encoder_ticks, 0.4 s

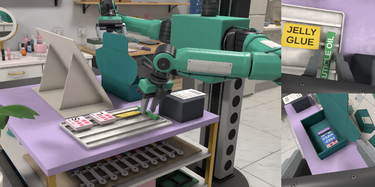R joints 101 78 -79 129 -61 55 -16, 461 -207 218, 29 73 -62, 93 -38 -1, 110. L joints 88 55 -86 100 -75 77 -48, 591 235 32, -1 -37 -93, -100 5 -1, 31. Torso joints 522. Base. Camera 1219 1019 406, -58 -76 -30, -80 60 3
3201,2931,1147,3521,1358,2670,1866,110,3048,2668,1064,3191,1194,2922,1496,31,522,0,0,2048

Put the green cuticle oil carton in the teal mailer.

3201,2931,1147,3521,1358,2670,1866,110,3050,2669,1065,3190,1196,2925,1496,0,522,0,0,2048
